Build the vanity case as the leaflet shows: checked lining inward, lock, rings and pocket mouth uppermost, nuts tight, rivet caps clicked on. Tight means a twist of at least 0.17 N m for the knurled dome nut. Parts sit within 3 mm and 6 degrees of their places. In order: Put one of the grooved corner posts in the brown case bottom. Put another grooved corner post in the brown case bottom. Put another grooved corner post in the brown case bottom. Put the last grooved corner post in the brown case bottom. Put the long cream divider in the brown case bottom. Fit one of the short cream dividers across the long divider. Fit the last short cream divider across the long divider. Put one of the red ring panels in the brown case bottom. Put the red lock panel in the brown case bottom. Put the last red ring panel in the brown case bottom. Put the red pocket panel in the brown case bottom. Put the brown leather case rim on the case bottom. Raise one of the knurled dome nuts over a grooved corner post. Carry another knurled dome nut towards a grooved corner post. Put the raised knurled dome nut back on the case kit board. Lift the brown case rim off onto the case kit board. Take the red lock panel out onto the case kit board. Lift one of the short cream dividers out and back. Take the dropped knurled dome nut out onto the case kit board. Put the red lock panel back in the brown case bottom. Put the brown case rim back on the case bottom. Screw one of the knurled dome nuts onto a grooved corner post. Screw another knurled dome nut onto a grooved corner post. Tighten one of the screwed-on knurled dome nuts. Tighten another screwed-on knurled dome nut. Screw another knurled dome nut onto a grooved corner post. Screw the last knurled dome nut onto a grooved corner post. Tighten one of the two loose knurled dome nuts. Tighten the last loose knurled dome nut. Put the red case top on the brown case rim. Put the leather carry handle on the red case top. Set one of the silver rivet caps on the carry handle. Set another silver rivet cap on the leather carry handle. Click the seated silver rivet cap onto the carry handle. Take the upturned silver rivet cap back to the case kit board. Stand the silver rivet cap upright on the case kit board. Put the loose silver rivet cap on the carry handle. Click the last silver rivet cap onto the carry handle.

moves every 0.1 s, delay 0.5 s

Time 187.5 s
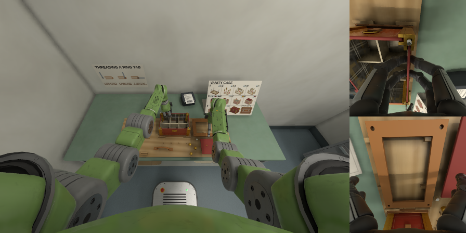C556 R562701365500600500500500400126t519402629i518596632m482598632r482402631e551632289 L483689384516599499500501600000t518509646i518493646m482493646r482509645e459607311 E500556

Rt500501500i500503498m500501498r500500499 L498471498t500505502i500492501m500492501
L492466495500494501500t500502501r500503501
Ri500503498m500502499 L483469490500486501500
Rt500499500 L472477485499476502500
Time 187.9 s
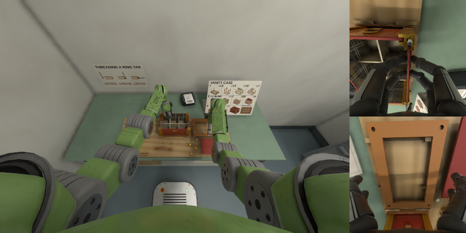C556 R562701365500600500500500400126t519406633i518591635m482593635r482406634e551632288 L483690383516599499500501600005t518512645i518491646m482491646r482511645e459607310 E500556

L461485481499467503500
Re500500502 L452492477498459503500e482514471
L446495474497453503500
L444496473497451503500
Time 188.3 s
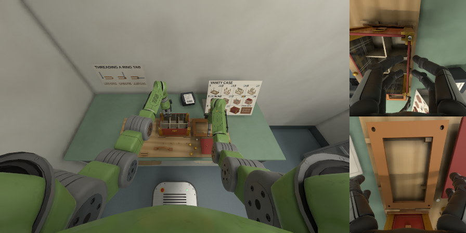C556 R562701365500600500500500400126t519408633i518592635m482592635r482408634e551632288 L482680382515599500497501600019t518518647i518483647m482483646r482517646e458607307 E500556

L443497473496450503500
L442497472495450503500
L443497473495450502500
L446497475495452502500
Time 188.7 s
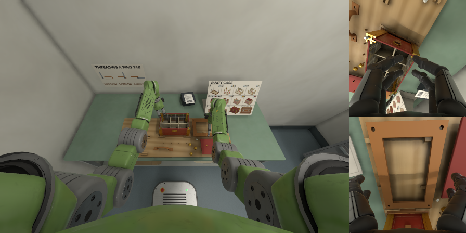C556 R562701365500600500500500400126t519407633i518593634m482593634r482408634e551633288 L464673374510599506446500584019t518517647i518482647m482482647r482517647e449615292 E500556

L451497477495457501500
L462497482496467501500
L475498488497478500500
L487499493498489500500
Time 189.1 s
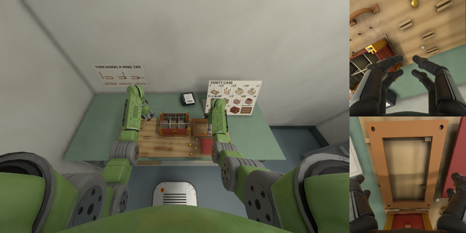C556 R562701365500600500500500400126t519407633i518593634m482593634r482408634e551632289 L440671363502600506404501527019t518517647i518482647m482482647r482517647e442619282 E500556

L496499497499496501500
L500499499
hold
hold
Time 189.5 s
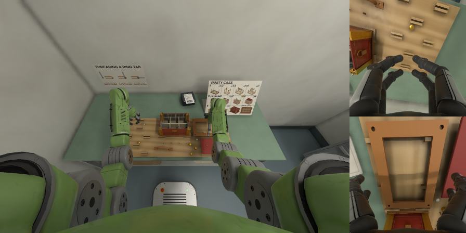C556 R563701365500600500500500400126t519407633i518593634m482593634r482408634e551632289 L422670355500600501404500472019t518517647i518482647m482482647r482517647e438620280 E500556

hold
R500499498
L501500499
hold
